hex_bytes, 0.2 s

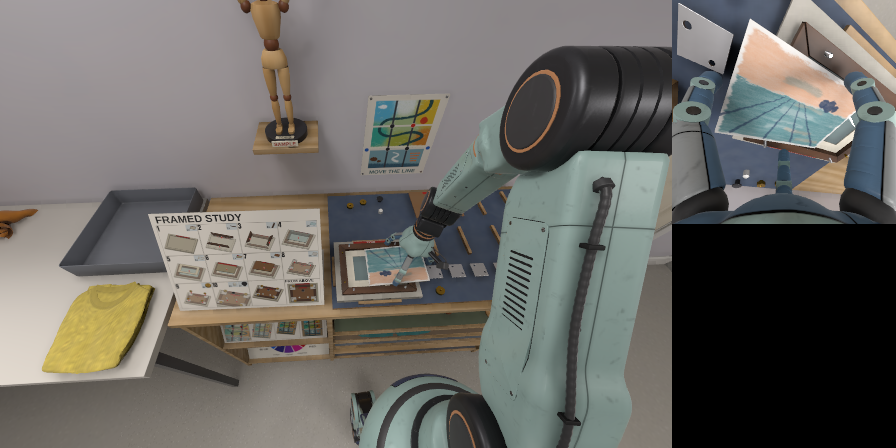R 209 675 372, -12 99 -1, -99 -12 -5, 142, tips 0 -80 147, 68 39 147, -69 40 147. Base. Camera 737, 0 79 61, 100 0 0

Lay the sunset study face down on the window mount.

7FB7C87C76CC7F980210E80084F7EF7FD7FD7EE8157FA7F4800800800
